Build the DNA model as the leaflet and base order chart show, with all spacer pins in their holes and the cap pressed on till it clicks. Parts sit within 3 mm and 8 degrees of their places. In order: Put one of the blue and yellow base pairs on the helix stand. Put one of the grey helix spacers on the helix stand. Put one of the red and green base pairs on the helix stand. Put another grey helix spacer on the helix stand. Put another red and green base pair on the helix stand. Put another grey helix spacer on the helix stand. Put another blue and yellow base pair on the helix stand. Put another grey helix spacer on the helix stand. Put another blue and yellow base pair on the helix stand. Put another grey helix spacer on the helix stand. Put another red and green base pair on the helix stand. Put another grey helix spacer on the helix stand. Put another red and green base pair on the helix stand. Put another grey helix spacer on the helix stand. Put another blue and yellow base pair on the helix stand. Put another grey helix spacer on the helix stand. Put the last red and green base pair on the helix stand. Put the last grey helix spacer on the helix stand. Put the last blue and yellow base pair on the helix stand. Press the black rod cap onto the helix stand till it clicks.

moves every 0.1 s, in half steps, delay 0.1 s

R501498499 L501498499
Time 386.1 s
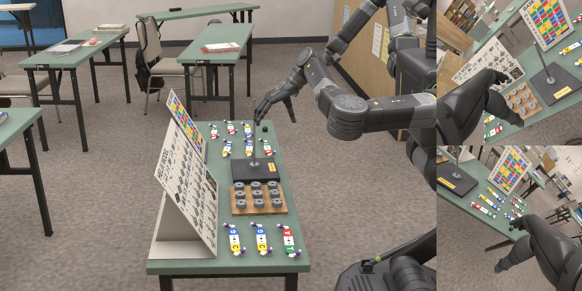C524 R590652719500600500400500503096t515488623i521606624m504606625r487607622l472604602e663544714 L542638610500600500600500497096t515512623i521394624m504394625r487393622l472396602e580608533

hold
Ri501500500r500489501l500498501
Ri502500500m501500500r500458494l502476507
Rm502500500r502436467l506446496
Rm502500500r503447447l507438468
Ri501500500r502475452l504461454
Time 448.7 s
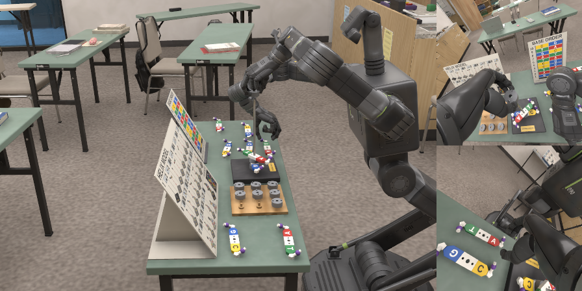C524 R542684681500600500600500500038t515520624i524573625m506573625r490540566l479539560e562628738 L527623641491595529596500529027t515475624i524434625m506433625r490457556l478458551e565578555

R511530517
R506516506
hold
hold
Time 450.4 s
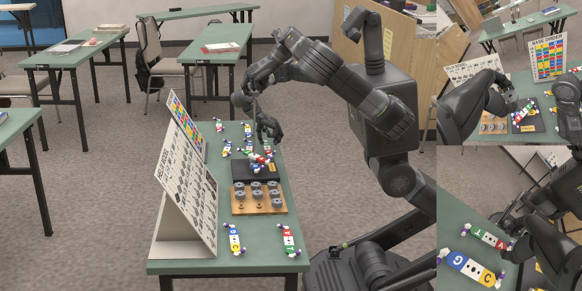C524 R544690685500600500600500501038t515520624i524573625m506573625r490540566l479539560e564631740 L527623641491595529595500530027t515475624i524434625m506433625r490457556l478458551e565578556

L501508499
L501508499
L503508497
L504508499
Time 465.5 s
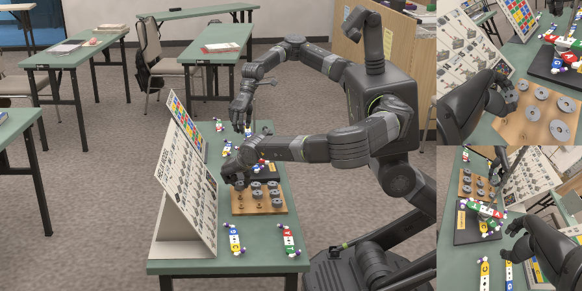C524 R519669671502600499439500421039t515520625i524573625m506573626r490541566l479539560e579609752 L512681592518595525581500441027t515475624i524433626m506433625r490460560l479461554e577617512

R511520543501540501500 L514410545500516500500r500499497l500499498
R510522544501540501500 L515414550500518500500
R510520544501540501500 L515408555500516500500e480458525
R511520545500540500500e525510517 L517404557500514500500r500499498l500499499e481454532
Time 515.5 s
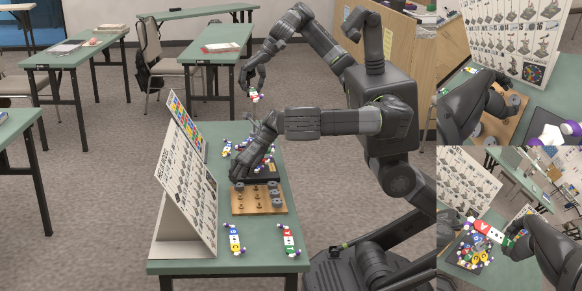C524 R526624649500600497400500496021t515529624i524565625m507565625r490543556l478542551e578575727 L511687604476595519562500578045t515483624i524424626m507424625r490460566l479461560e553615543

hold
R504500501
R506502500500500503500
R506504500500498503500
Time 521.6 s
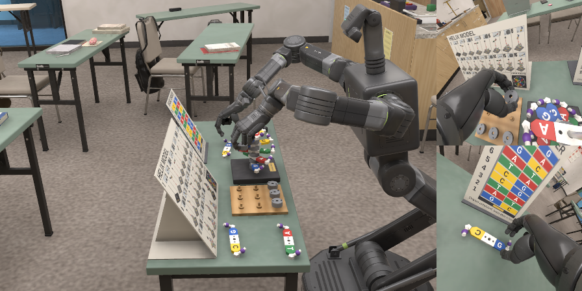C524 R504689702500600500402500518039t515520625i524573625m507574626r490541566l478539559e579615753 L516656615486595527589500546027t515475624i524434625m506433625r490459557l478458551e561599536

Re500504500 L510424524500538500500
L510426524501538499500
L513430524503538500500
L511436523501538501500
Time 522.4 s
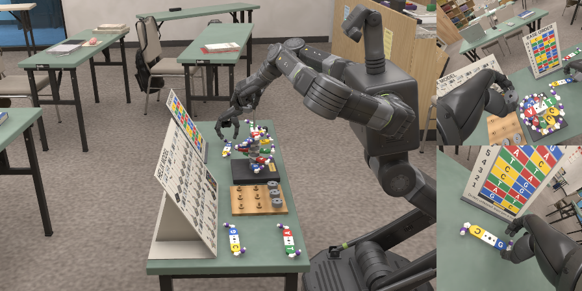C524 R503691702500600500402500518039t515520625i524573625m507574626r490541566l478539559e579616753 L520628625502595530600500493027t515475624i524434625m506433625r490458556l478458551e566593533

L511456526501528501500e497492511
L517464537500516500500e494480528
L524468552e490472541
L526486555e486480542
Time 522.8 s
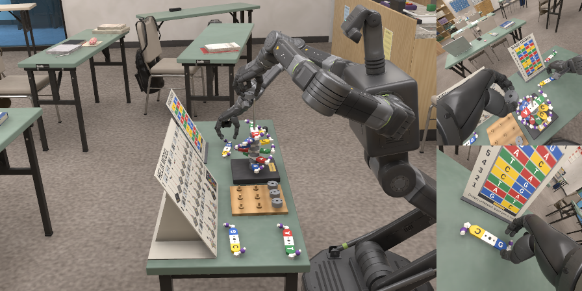C524 R503691702500600500402500519039t515520625i524573625m507574626r490541566l478539559e579616754 L523619632507595529597500476027t515475624i524434625m506433625r490458556l478458551e565589539

L524506547e488486534
R503500497 L515524527
L506524509
L501516499
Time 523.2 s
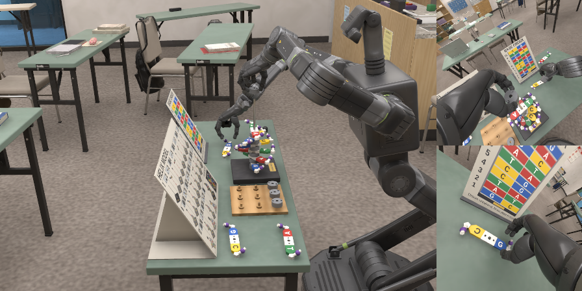C524 R503691703500600500402500519039t515520625i524573625m507574626r490541566l478539559e579616753 L527620641507595529597500476027t515475624i524434625m506433625r490458556l478458551e563588543

hold
hold
hold
hold
hold
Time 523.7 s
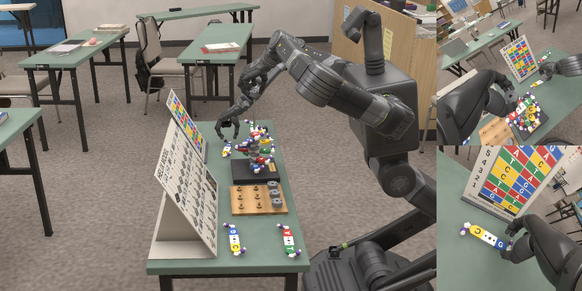C524 R503691702500600500402500518039t515520625i524573625m507574626r490541566l478539559e579616753 L527622641507595529597500476027t515475624i524434625m506433625r490458556l478458551e563588543

R500496497 L501498496
hold
hold
L503498497
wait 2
L503500497
L504502499
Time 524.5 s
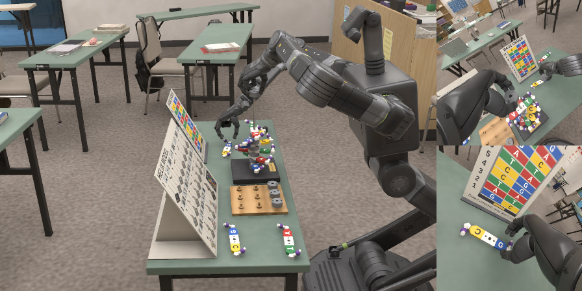C524 R503690702500600500402500519039t515520625i524573625m507574626r490541566l478539559e579616753 L527623641507595530597500476027t515475624i524434625m506433625r490458556l478458551e563589543

L503506500t501478494r500499500
L501508499
L501508499
L503508497
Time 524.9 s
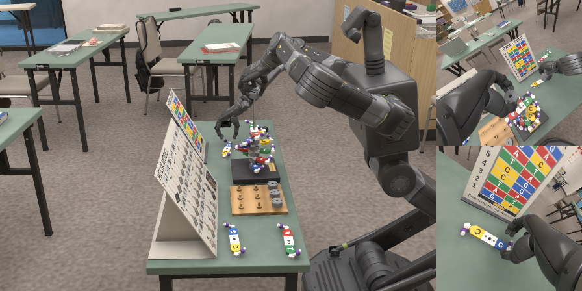C524 R503690702500600500402500518039t515520625i524573625m507574626r490541566l478539559e579616753 L527624641507595529597500476027t514475624i524435625m506433625r490457556l478458551e562589543

L504508499
L503508497
L501508499
L501508499
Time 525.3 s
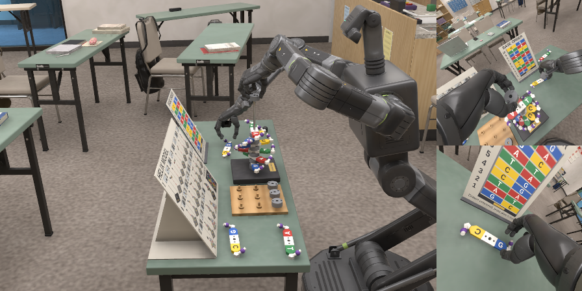C524 R503690702500600500402500518039t515520625i524573625m507574626r490541566l478539559e579616753 L527627641507595530597500476027t514475624i524435625m506433625r490457556l478458551e562590542

L501506499
L503502497
hold
hold
hold
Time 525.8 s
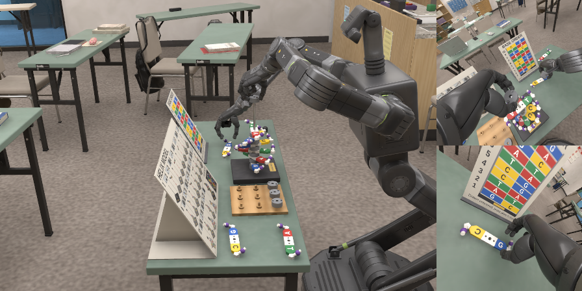C524 R503690702500600500402500518039t515520625i524573625m507574626r490541566l478539559e579616753 L527628641507595530597500476027t514475624i524435625m506433625r490457556l478458551e562591542

L501512499
L501528499
L501548499
L500562497e490522499
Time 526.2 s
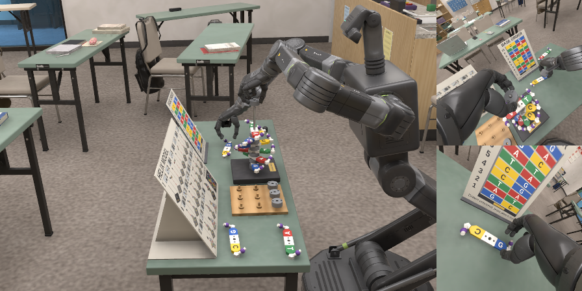C524 R503690702500600500402500519039t515520625i524573625m507574626r490541566l478539559e579616753 L527632641507595529597500476027t514475624i524435625m506433625r490457556l478458551e561592542

L501574499e489526497
L503576497
L503564497
L503544497
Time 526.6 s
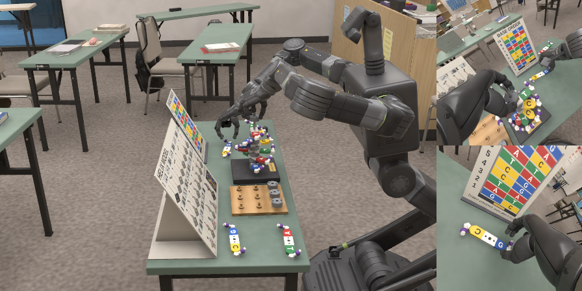C524 R503690702500600500402500519039t515520625i524573625m507574626r490541566l478539559e579616753 L527648641507595529597500476027t514475624i524435625m506433625r490457556l478458551e559598542

L501528499
L501520499500498500500
L501512499
L503508497
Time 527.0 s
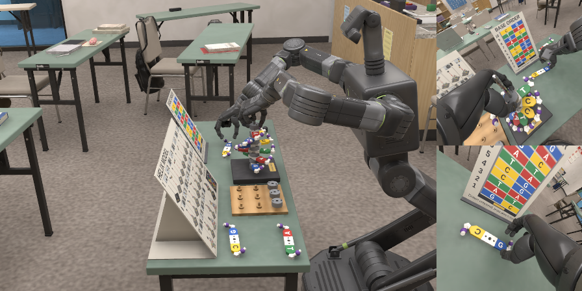C524 R503690702500600500402500518039t515520625i524573625m507574626r490541566l478539559e579616753 L527654641507595530597500477027t514475624i524435625m506433625r490457556l478458551e557602542

L503508497
hold
hold
L501498496
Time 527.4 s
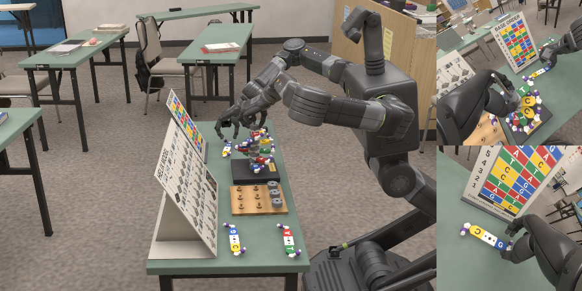C524 R503690702500600500402500519039t515520625i524573625m507574626r490541566l478539559e579616753 L527654641507595530597500477026t514475624i524435625m506433625r490457556l478458551e557602542

L503492497
L503492497500498500500
L501494499500496500500t503477493i498511497
L501500499
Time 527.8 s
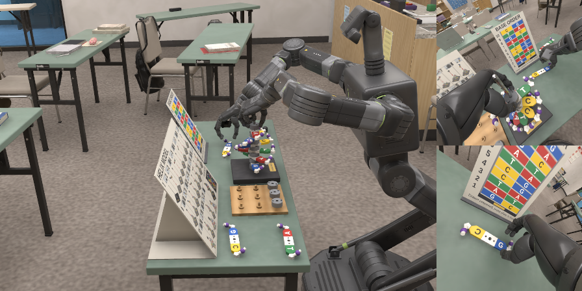C524 R503691702500600500402500518039t515520625i524573625m507574626r490541566l478539559e578616753 L527653641507595529598500478027t514475624i524435625m506433625r490457556l478458551e557602542

L501504499
L503508497
L503506497e500498500
L501504499
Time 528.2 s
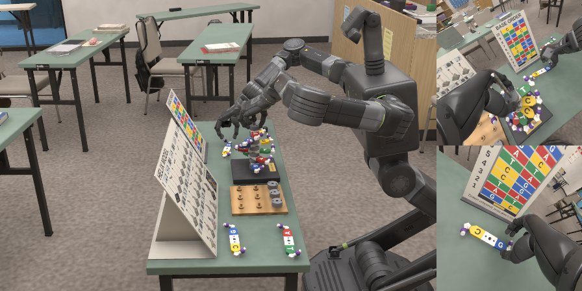C524 R503690702500600500402500518039t515520625i524573625m507574626r490541566l478539559e579616753 L527655641507595529598500479027t515475624i524434626m506433625r490457556l478458551e557602542

hold
L501500499
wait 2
Lt501489497i499506498m500506498
Lt499500500i500501500m500501500
Lt500501500i500499500m500499500
Lt500501500i500498500m500498500
Lt500501500i500497500m500497500
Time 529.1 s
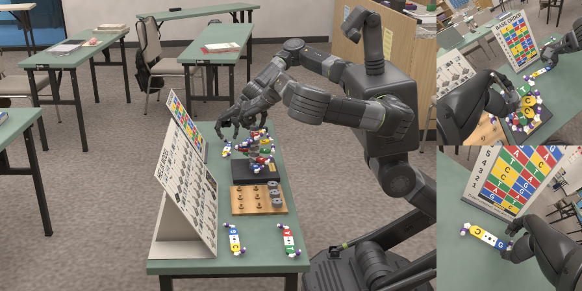C524 R503690702500600500402500518039t515520625i524573625m507574626r490541566l478539559e579616753 L527655641506595529598500479030t515477624i524433626m506432625r490457556l478458551e557602542

Lt500502500i500497500m500497500
Lt500507500i500491500m500493500r500501502l500501501
Lt500506500r500502506l500502505
Lt500503500r500501505l500501504
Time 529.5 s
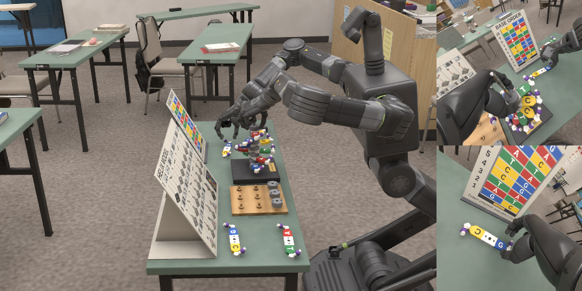C524 R503690702500600500402500518039t515520625i524573625m507574626r490541566l478539559e579616753 L527655641507595529598500479040t515481624i524427626m506427625r490458557l478459552e557602542

Lr500501503l500501503
Lr500500502l500500502
hold
L500488489t500497500i500502500m500501500r500501504l501501504
L497470475t501490499i499505499m500504499r500501502l501501502
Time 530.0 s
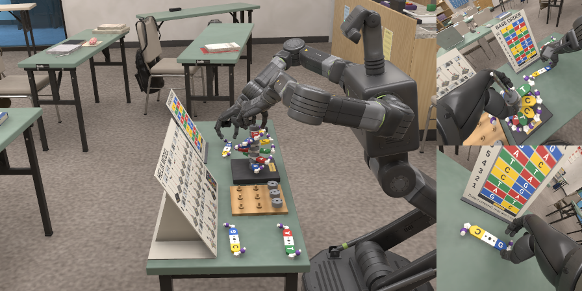C524 R503690702500600500402500519039t515520625i524573625m507574626r490541566l478539559e579616753 L527655641507595529598500479044t515483624i524423626m506424625r490459563l478460557e557602542

L502456456t500497500i500502500m500501500r500501503l501500502
L510454436t501491498i499505499m500505499r499500500l500500499
L522468420t500503500i500500501m500500501r500500501l500500501e550500428
L529486404e563512416
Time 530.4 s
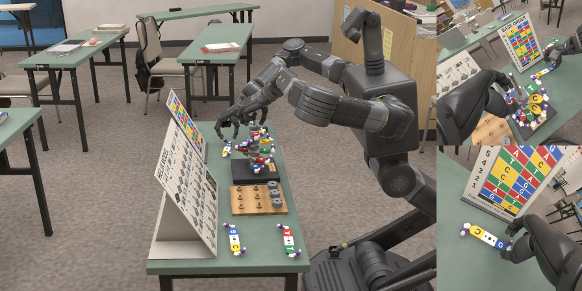C524 R503690702500600500402500518039t515520625i524573625m507574626r490541566l478539559e579616753 L527648633506595530598500479035t515476624i524427625m506426625r490460565l479461559e562600534

L530506394497498500500i500499500r500500501e571522410
L526522393493494501500e571530418
L522532394490494501500e571534430
L519540397489494500500e571542435
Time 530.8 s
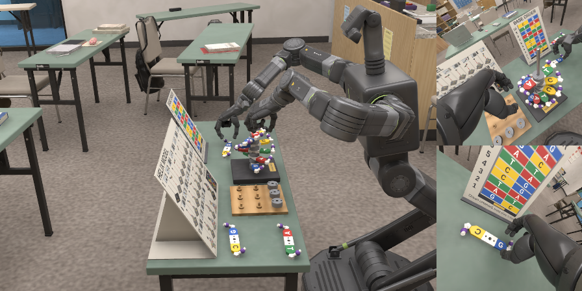C524 R503690702500600500402500518039t515520625i524573625m507574626r490541566l478539559e579616753 L533649609504596527598501482037t515479624i523427625m506426626r490460566l479461560e580606513

L515540398490496501500e577544441
L516542397490496501500e582546447
L516540397490494501500
L516542397490494501500
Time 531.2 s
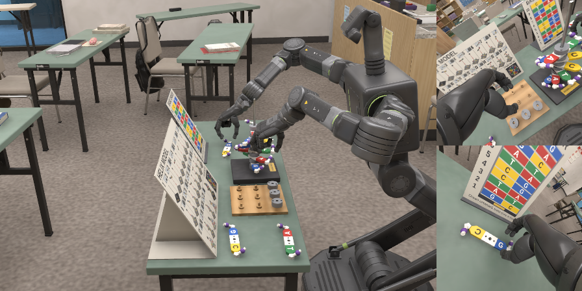C524 R503690702500600500402500518039t515520625i524573625m507574626r490541566l478539559e579616753 L535657590503598522599500484038t515479624i523427625m506426626r490460566l479461560e592614504

L516542400489496500500
L515540398489494500500
L515540398490494501500
L515540398490494501500
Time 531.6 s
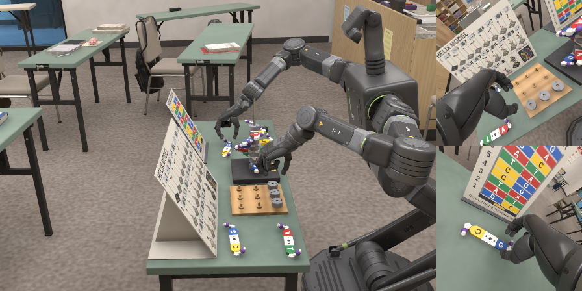C524 R503690702500600500402500518039t515520625i524573625m507574626r490541566l478539559e578616753 L538667565502599514599500489038t515479624i523427625m506426626r490460566l479461560e617626495

L515540398490494501500
L516540400490494501500e578530502
L516542397489494500500e573528506
L516542400486494500500e561522507
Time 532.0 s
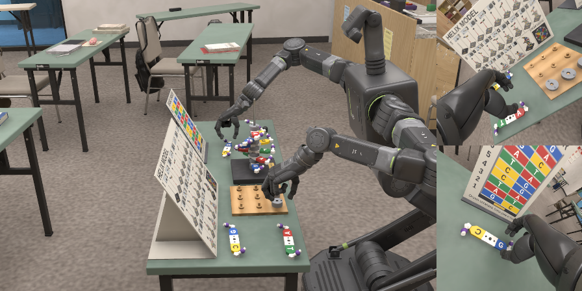C524 R503690702500600500402500519039t515520625i524573625m507574626r490541566l478539559e578616753 L541677543500600507600500493038t515479624i523427625m506426626r490460566l479461560e633632495

L513540408487494501500e549514507
L513544422e537510506
L509540443497498500500e524506504
L506534469e510504501
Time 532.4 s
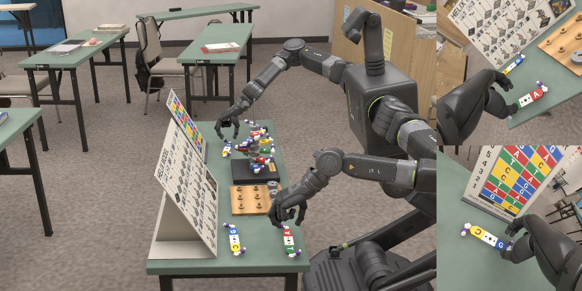C524 R503690702500600500402500519039t515520625i524573625m507574626r490541566l478539559e578616753 L544686524500600501600500496038t515479624i523427625m506426626r490460566l479461560e642634497

L503524486e503502500
Le500500500
hold
hold
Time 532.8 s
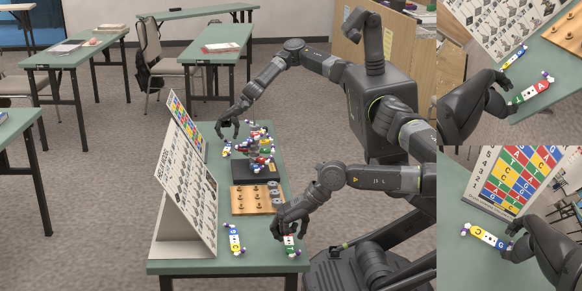C524 R503690702500600500402500518039t515520625i524573625m507574626r490541566l478539559e578616753 L544690521500600500600500497038t515479624i523427625m506426626r490460566l479461560e643635497

hold
hold
L501496504
L500496506
hold
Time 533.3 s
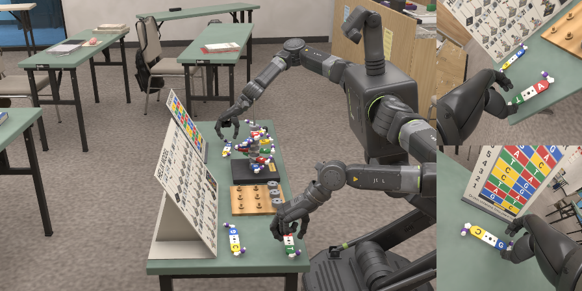C524 R503690702500600500402500518039t515520625i524573625m507574626r490541566l478539559e578616753 L544690522500600500600500497038t515479624i523427625m506426626r490460566l479461560e643635497

hold
hold
L501506501
L501518501
L501528501
